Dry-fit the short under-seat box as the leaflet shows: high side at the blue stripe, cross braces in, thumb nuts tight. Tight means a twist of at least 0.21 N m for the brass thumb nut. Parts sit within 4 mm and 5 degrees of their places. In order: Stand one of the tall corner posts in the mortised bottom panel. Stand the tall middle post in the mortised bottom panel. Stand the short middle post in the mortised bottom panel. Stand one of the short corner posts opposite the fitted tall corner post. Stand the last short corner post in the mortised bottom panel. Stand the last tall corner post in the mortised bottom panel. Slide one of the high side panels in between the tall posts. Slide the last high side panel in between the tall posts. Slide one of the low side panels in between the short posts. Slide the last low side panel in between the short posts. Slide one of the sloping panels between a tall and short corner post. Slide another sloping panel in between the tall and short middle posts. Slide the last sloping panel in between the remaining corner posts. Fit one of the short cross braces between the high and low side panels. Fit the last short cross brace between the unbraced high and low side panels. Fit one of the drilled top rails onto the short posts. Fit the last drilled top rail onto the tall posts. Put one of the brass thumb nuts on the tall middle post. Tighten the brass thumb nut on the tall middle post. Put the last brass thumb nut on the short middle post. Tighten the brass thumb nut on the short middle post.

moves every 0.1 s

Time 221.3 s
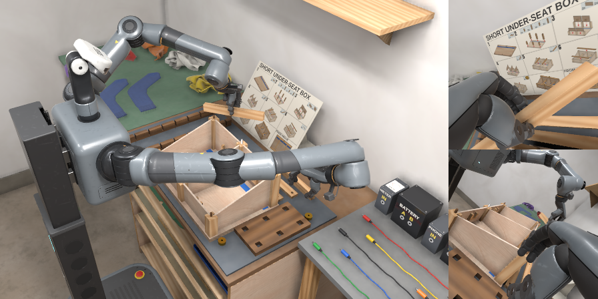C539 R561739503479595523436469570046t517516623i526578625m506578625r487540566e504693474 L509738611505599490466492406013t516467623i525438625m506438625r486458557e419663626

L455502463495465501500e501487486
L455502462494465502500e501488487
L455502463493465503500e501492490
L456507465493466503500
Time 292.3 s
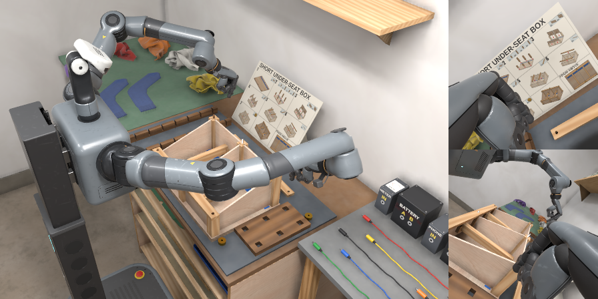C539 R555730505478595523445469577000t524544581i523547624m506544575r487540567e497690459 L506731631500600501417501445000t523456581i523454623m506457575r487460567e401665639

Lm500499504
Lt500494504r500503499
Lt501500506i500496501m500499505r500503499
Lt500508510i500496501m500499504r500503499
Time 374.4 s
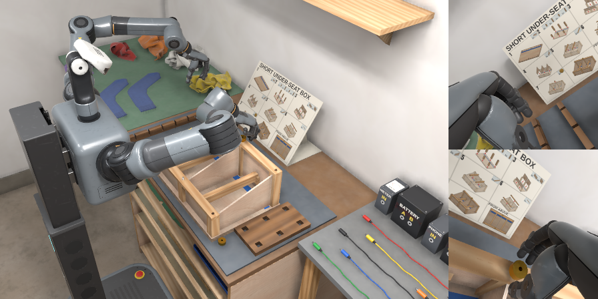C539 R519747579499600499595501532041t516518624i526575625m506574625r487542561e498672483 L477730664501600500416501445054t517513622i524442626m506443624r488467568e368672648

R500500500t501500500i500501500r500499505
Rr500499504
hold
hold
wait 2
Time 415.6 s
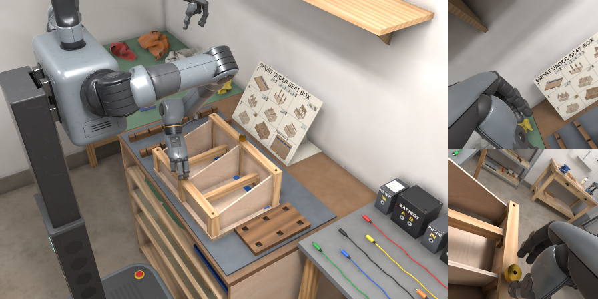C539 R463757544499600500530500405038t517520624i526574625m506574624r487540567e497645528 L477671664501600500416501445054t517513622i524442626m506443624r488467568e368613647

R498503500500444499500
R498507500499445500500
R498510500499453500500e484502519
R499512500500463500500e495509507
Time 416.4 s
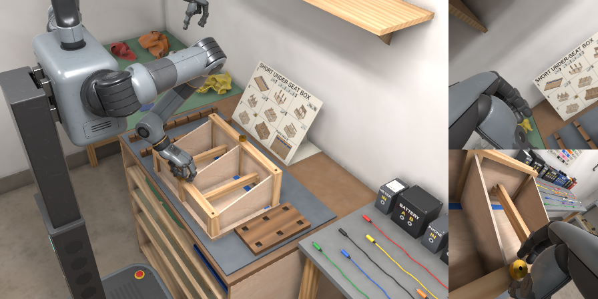C539 R463762543500600499593500463038t517520624i526574625m506574624r487540567e488645540 L477671664501600500416501445054t517513622i524442626m506443624r488467568e368613647

hold
hold
R499500500t500504500i500495500m500496500
Rt500505500
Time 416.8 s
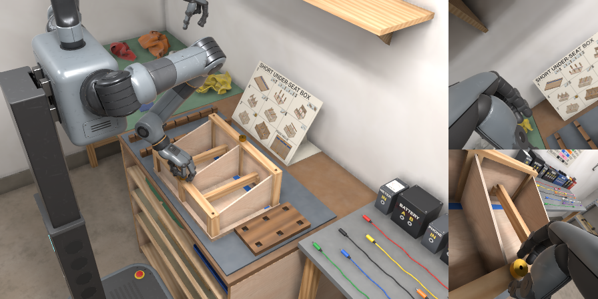C539 R463762543500600499593500463035t517521624i526572625m506573624r487540567e488645540 L477671664501600500416501445054t517513622i524442626m506443624r488467568e368613648

Ri500495500m500496501
Rt500504500i499495500m500496501
Rt500504500i500495500m500495500
Rt500504500i500497500m500494500
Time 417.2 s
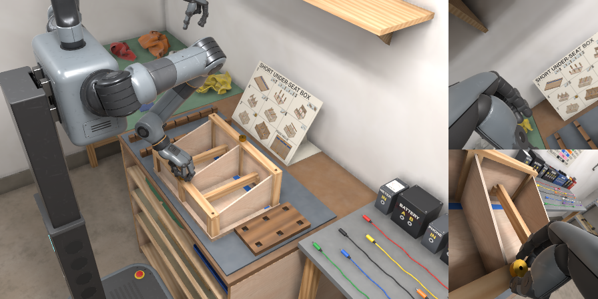C539 R463762543500600499593500463025t517526624i525567625m506567625r487540567e488645540 L477671664501600500416501445054t517513622i524442626m506443624r488467568e368613648

Rt500504500i500500499m500494500
Rt500499500i500501500m500495500
Rm500494500
Rt500506499i500496500m500498499
Rt501512497i499493498m500495497r500500497
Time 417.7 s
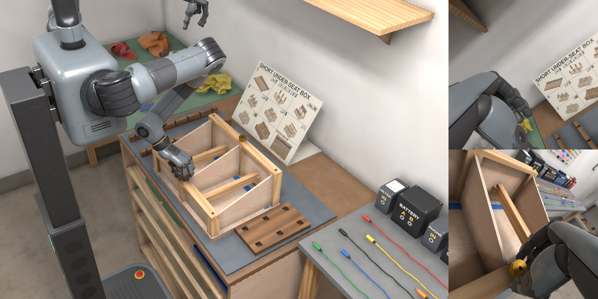C539 R463762543500600499593500463021t517527624i525567625m506562625r487540567e488645540 L477671664501600500416501445054t517513622i524442626m506443624r488467568e368613648

Rt500510498i500495499m500497498
R500500500500506500500t501509498i500495499m500496498r500500497
R500500501501520500500t501511497i499494498m500495498r500500497
R499500501501534500500t502512497i499493498r500500497
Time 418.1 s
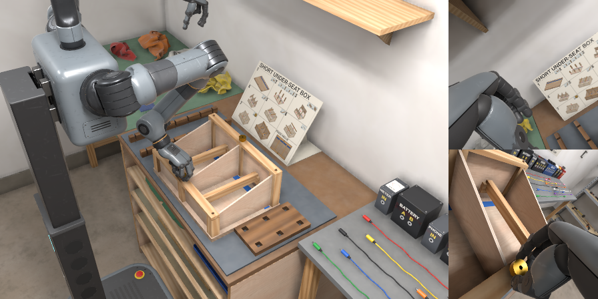C539 R463762544500600500583500445019t516529623i525567625m506562624r487540563e489646539 L477671664501600500416501445054t517513622i524442626m506443624r488467568e368613648

R500500501501545500500t502513497i499492498r500500497
R500500501500550500500t502514496i499491498m500493497r500500497
R500500501500553501500t502516495
R501500500501553501500t503517495i499490497m500492497r500501497
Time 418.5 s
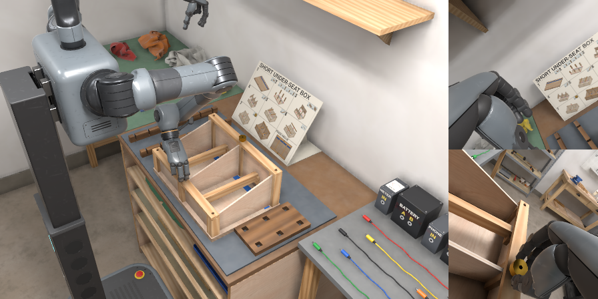C539 R463762544500600500523500403019t516529623i525567625m506562624r487540559e496653528 L477671664501600500416501445054t517513622i524442626m506443624r488467568e368613648

R501500500501553500500
R501500500500552500500t503516495
R501500500500552500500m500493497r500501499
R501500500501553500500
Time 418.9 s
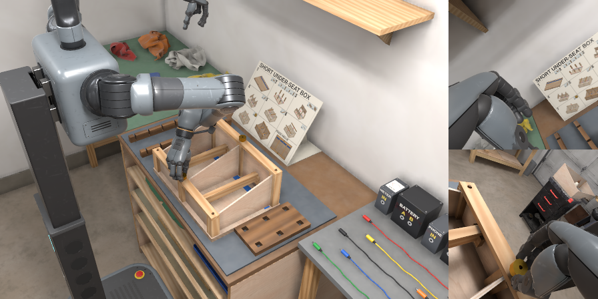C539 R463762545500600499447499415018t517529623i525567625m506561624r487542557e503658513 L477671664501600500416501445054t517513622i524442626m506443624r488467568e368613647

R501500499501553500500
R501500499501552500500e508500452
R501500499501552500500
R500500498501550500500
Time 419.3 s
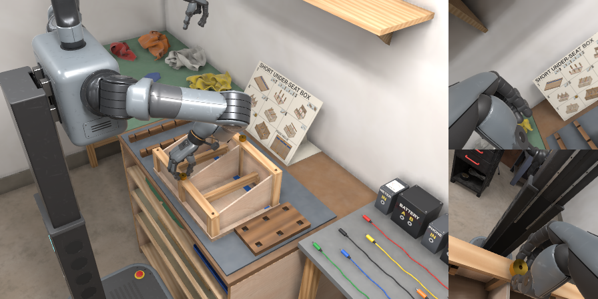C539 R464762545500600499403500477018t517529623i525566625m506561624r487542557e506659493 L477671664501600500416501445054t517513622i524442626m506443624r488467568e368613648

R500500498501548500500
R500500499501543500500
R500500499501539500500
R500500499501536500500
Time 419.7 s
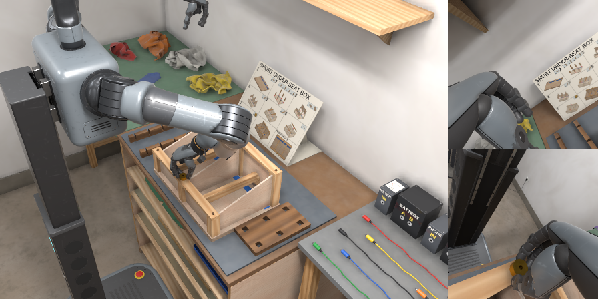C539 R464762544500600499408500539018t517529623i525566624m506561624r487542557e504659476 L477671664501600500416501445054t517513622i524442626m506443624r488467568e368613648

R499500498501535500500
R499500498501534500500
R499500499500534499500
R498500499500534499500
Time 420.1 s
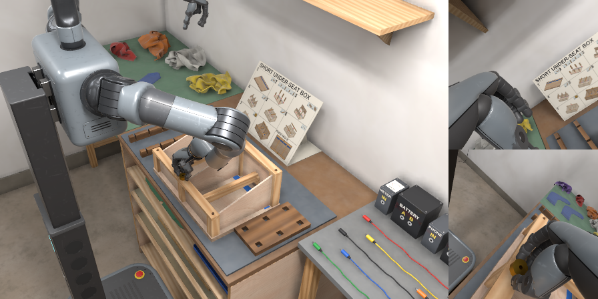C539 R464762544500600498440501580018t517529623i525566624m506561624r487542557e502656466 L477671664501600500416501445054t517513622i524442626m506443624r488467568e368613648

R498500500501533500500
R497499500501534500500e508477524 Le500500500
R498499500501534499500
R499500499500534499500e501503505
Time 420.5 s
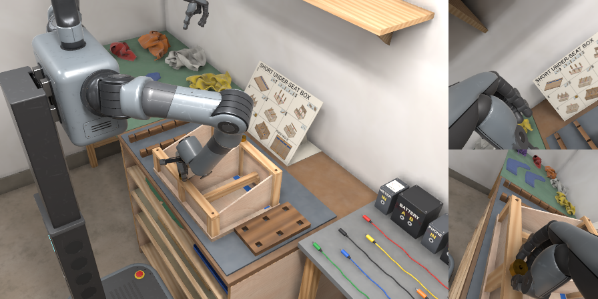C539 R464762544499600500487500599018t517529623i525566624m506561624r487542557e505648473 L477671664501600500416501445054t517513622i524442626m506443624r488467568e368613647

R499500499500534499500e496518484
R498499498500535499500t503517495m500495498r500501499e491530476
R497500498500537499500e487540474
R498500499500540499500e484547478
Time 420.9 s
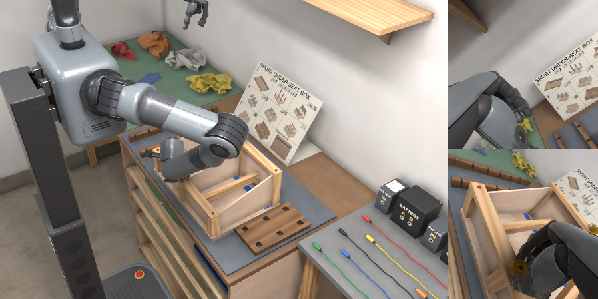C539 R464762544499600499541501591018t517529623i525566624m506561624r486543556e501659465 L477671664501600500416501445054t517513622i524442626m506443624r488467568e368613648

R498500499500544499500
R497500500500549498500e489550510
R497500501500551498500
R497500502500553499500e481554521
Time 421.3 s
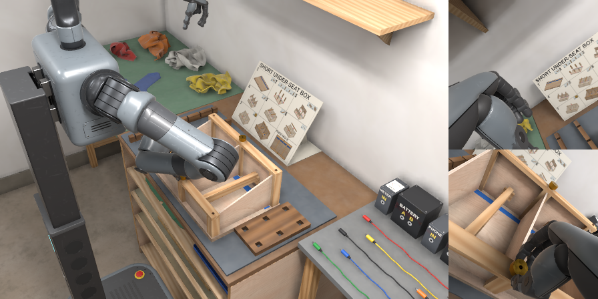C539 R464762543499600500592501540018t517529623i525566624m506561624r486543556e495680466 L477671664501600500416501445054t517513622i524442626m506443624r488467568e368613648

R497499501500553499500
R497499501500549499500e473548519
R498500502499539499500e479534518
R498500503499531499500e505504534
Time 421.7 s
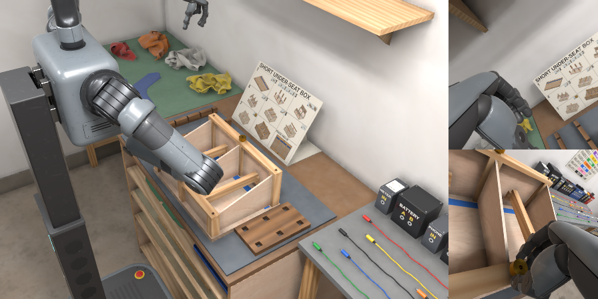C539 R463762543499600500597501475018t517529623i525567624m506561624r486543556e486698473 L477671664501600500416501445054t517513622i524442626m506443624r488467568e368613648

R499499502500521499500e520485538
R500499501500509499500
R500499501
hold
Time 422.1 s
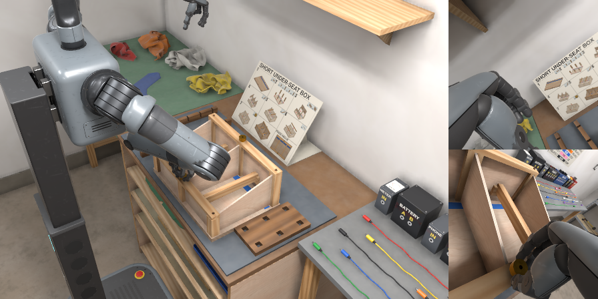C539 R463762544500600500593500462018t517529623i525567624m506561624r486543556e490695483 L477671664501600500416501445054t517513622i524442626m506443624r488467568e368613647

hold
hold
hold
Rt502509498i500495499m500497499
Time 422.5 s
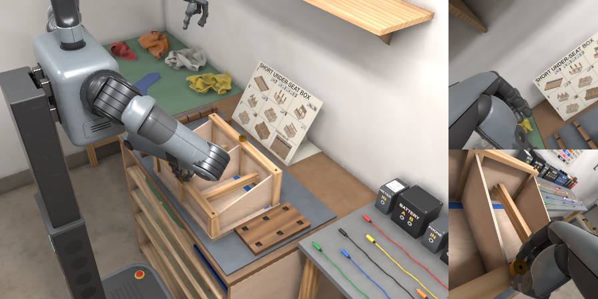C539 R463762544500600500593500463018t517529623i525567624m506561624r486543556e490695483 L477671664501600500416501445054t517513622i524442626m506443624r488467568e368613647

Rt499500500i500499500m500499500
R500499500t500499500i500501500m500501500
Rt500498500i500502500m500502500
Rt500498500i500502500m500502500
Rt500498500i500503500m500503500
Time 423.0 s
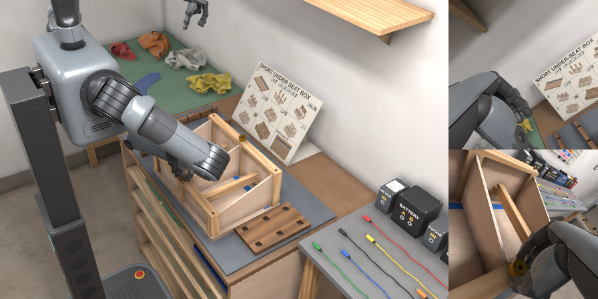C539 R463762544500600500593500463024t517526623i526569625m506564625r486543556e491695483 L477671664501600500416501445054t517513622i524442626m506443624r488467568e368613648

Rt500493500i501507500m500511500r500498504
Ri500505500r500497506
Ri500502500r500498507
Rr500499506
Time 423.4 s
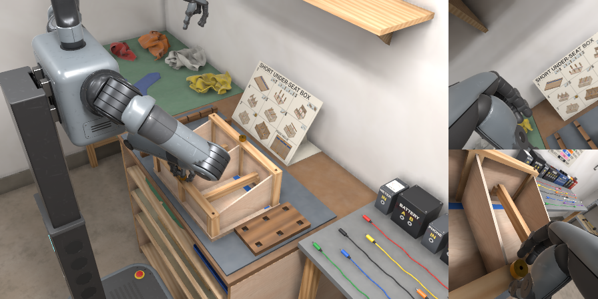C539 R463762544500600500593500463038t517520623i526574625m506574625r487540562e491695483 L477671664501600500416501445054t517513622i524442626m506443624r488467568e368613647

Rr500500505
hold
R500497500500494500500e506492502
R500492500500483500500
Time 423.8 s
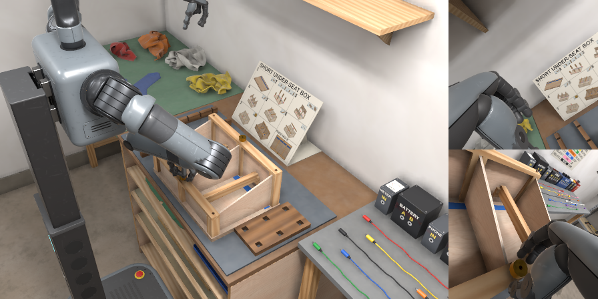C539 R463761544500600500595500469038t517520623i526573625m506574625r487540566e491694483 L477671664501600500416501445054t517513622i524442626m506443624r488467568e368613647

R500490500500470500500
R501491499500457501500e523457495
R501492499500450501500
R502495499500447501500i500501500e515452475
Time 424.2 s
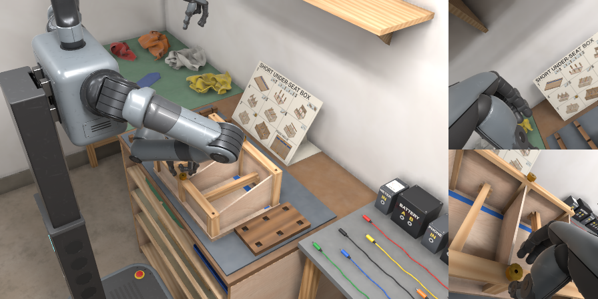C539 R463757544500600500594500533038t517520623i526573625m506574625r487540566e500677481 L477671664501600500416501445054t517513622i524442626m506443624r488467568e368613647

R501498499500446501500e511450474
R501499499500445500500e508447479
R501499500500445501500e505446484
R501500501500445501500
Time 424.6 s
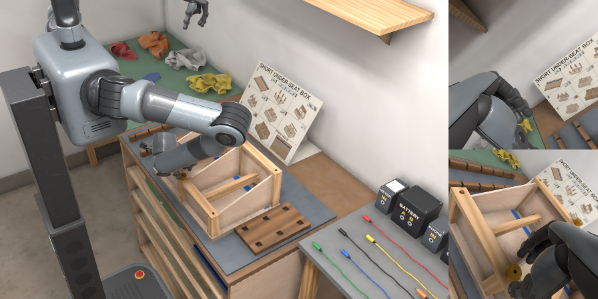C539 R464757544501600499541500591039t517520623i526574625m506574625r487540566e504656472 L477671664501600500416501445054t517513622i524442626m506443624r488467568e368613648

R501500501500445501500e500462492
R501500501500445502500
R501500500499445502500
R501500499499446501500
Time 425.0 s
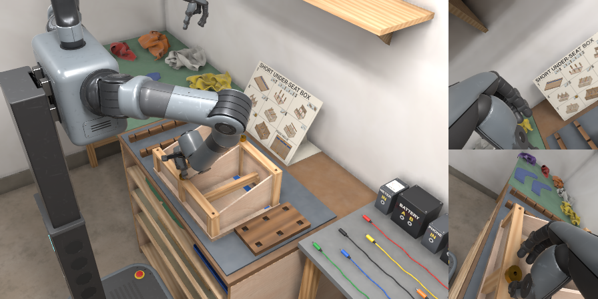C539 R463757544500600500461500592039t517520623i526574625m506574625r487540566e503645469 L477671664501600500416501445054t517513622i524442626m506443624r488467568e368613648

R502500499499445501500
R502500500499446501500
R500500502499446501500
R499500503499446501500
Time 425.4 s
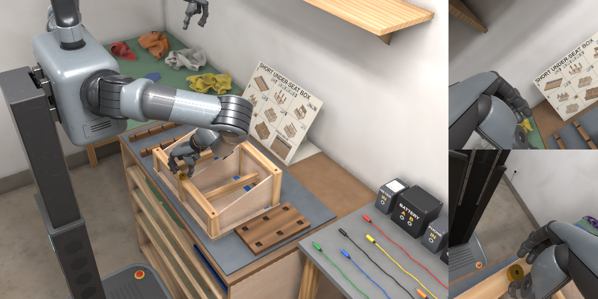C539 R464758543500600500406501535039t517520623i526574625m506574625r487540566e505651474 L477671664501600500416501445054t517513622i524442626m506443624r488467568e368613648

R499500504499445501500
R499500503500445500500
R499499503500446500500
R498499502499446500500e496497556
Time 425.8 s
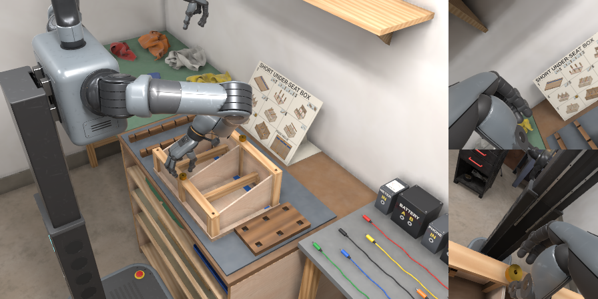C539 R464758544500600500410500456039t517520623i526574625m506574625r487540566e507653494 L477671664501600500416501445054t517513622i524442626m506443624r488467568e368613648

R498500501499446500500
R498500501499445500500
R498499502499445500500
R498499501499445500500
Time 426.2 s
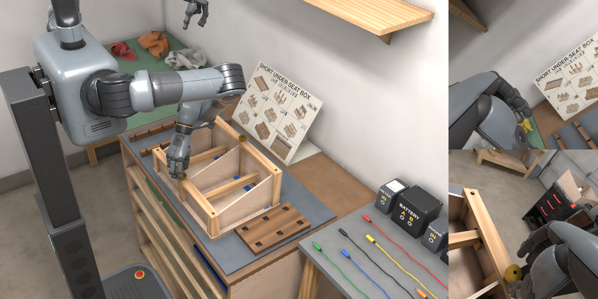C539 R463758544499600500471500404039t517520623i526574625m506574625r487540566e503651515 L477671664501600500416501445054t517513622i524442626m506443624r488467568e368613647

R497500500500445500500
R497501500500445499500e480486540
R498502500500445499500
R498505501500446500500
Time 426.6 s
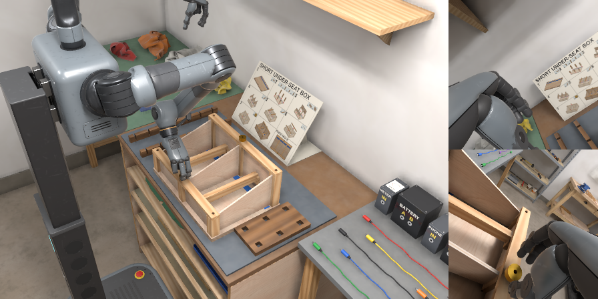C539 R463758544500600500550500413039t517520623i526574625m506574625r487540566e495646531 L477671664501600500416501445054t517513622i524442626m506443624r488467568e368613647

R498509501499452500500
R499511500500461500500
R499510500500474500500e491503511
R499505499500488500500e497506503
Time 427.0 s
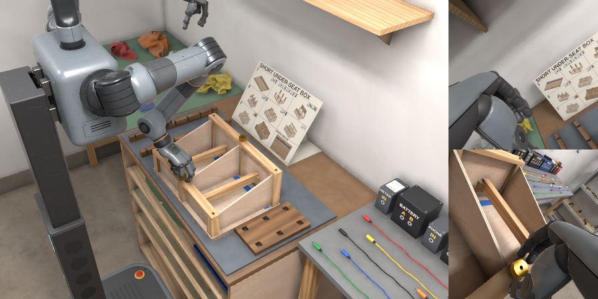C539 R463762544500600499585500448039t517520623i526574625m506574625r487540566e488645540 L477671664501600500416501445054t517513622i524442626m506443624r488467568e368613647

hold
hold
hold
Rt500505500i500495500m500495500
